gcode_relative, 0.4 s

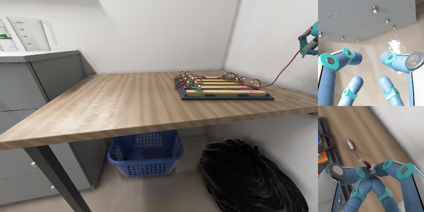R 470 -646 183, 53 -45 -72, -85 -27 -46, 2, tips 0 -10 120, 14 0 122, 0 6 117, -3 0 116. L 460 458 214, 51 24 -83, 37 -93 -4, 35, tips 0 25 123, 24 0 123, 0 -24 123, -23 0 123. Base. Head -14 29. Camera 165 -23 204, 85 -22 -48, -25 -97 0

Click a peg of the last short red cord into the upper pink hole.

T1 G91 G1 X31.2 Y81.2 Z-51.1 A1.9 B-2.8 C-3.6 S0.0
T1 M100 (thumb) 0.0 -7.7 9.8
T1 M100 (index) 6.3 0.0 15.6
T1 M100 (middle) 0.0 7.8 13.6
T1 M100 (ring) -7.4 0.0 13.7
T2 G91 G1 X0.0 Y0.0 Z0.0 A0.0 B0.0 C0.0 S35.0
